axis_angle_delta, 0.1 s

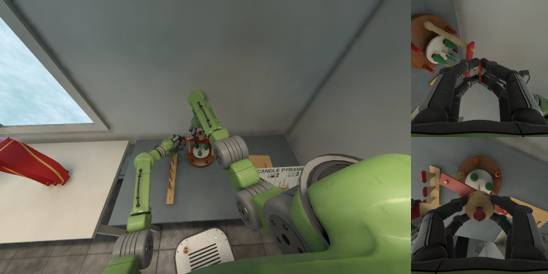R 625 -160 231, -1 -1 -100, 7 -100 1, 34, tips 19 -25 145, 18 25 145, -18 25 145, -18 -24 145. L 614 -46 233, 56 -75 -37, 50 -5 86, 0, tips 18 7 146, 18 -7 146, -18 -5 146, -18 8 146. Base. Camera 107 -23 865, 60 -20 -78, -31 -95 0

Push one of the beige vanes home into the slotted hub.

right position: 0.0 0.0 0.0; gripper: 1.9; thumb: -0.1 2.6 -1.0; index: 0.3 -3.7 -1.9; middle: 0.3 -3.8 -1.8; ring: 0.3 3.8 -2.0
left position: -0.1 -0.1 0.0; gripper: 0.0; thumb: 0.0 -1.3 -0.6; index: 0.0 1.9 -1.0; middle: 0.0 2.0 -1.1; ring: 0.0 -2.0 -1.0
base: 0.0 0.0 0.0
